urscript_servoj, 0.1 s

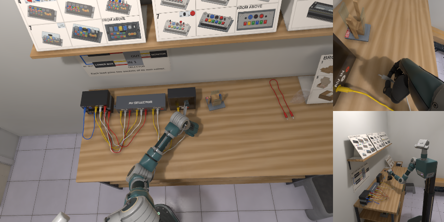R joints 30 5 72 90 -37 -87 69, 335 -578 51, 41 8 -91, -71 -60 -38, 1, tips 18 35 106, 19 56 108, 7 45 63, -10 43 56, -22 42 51. Torso joints 853. Base. Camera -30 -301 1276, 38 -18 -91, -60 -79 -10
servoj([0.5273, 0.0792, 1.2610, 1.5654, -0.6502, -1.5131, 1.1979])
rq_move(253)
set_thumb([0.018, 0.035, 0.106])
set_index([0.019, 0.056, 0.108])
set_middle([0.007, 0.045, 0.063])
set_ring([-0.010, 0.043, 0.056])
set_little([-0.022, 0.042, 0.051])
set_torso([0.853])
set_base([0.000, 0.000, 0.0000])

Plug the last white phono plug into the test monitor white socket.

servoj([0.5157, 0.0826, 1.2459, 1.5440, -0.5561, -1.5083, 1.0612])
rq_move(255)
set_thumb([0.019, 0.045, 0.101])
set_index([0.021, 0.046, 0.103])
set_little([-0.021, 0.041, 0.051])
set_base([0.000, 0.000, 0.0001])
